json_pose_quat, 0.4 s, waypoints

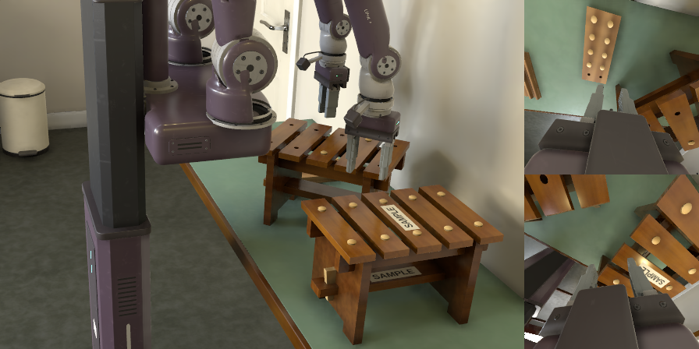R 320 -219 253, 1 1 -100, 72 -70 0, 56. L 436 223 210, -1 -1 -100, 0 -100 1, 30. Base. Camera -352 -1385 842, 33 85 -42, 94 -34 5
{"right": {"position": [0.320, -0.219, 0.253], "rotation": [0.002, -0.922, -0.388, -0.004], "gripper": 0.056}, "left": {"position": [0.436, 0.223, 0.210], "rotation": [0.005, 1.000, 0.000, -0.006], "gripper": 0.030}, "base": [0.000, 0.000, 0.000]}

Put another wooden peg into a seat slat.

{"right": {"rotation": [0.002, -0.922, -0.388, -0.003]}, "left": {"position": [0.426, 0.300, 0.067], "rotation": [0.004, 1.000, 0.000, -0.001]}}
